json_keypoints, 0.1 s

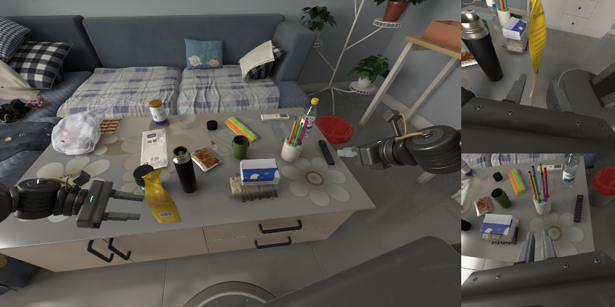R 401 -476 707, 72 5 -70, 8 -100 0, 14. L 445 152 633, -12 -87 -48, -98 17 -7, 45. Base. Camera 127 -24 1104, 67 -21 -71, -30 -95 0
{"right": {"points": [315.0, -482.6, 791.0, 399.5, -459.3, 707.4, 402.1, -493.4, 707.5]}, "left": {"points": [458.8, 256.1, 690.2, 412.8, 157.2, 630.6, 476.5, 146.3, 634.9]}, "base": [0.0, 0.0, 0.000]}

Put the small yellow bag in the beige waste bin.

{"right": {"points": [314.8, -482.8, 790.2, 399.3, -459.4, 706.5, 402.0, -493.5, 706.6]}, "left": {"points": [458.8, 255.6, 689.4, 412.8, 156.8, 629.7, 476.5, 145.8, 634.0]}}
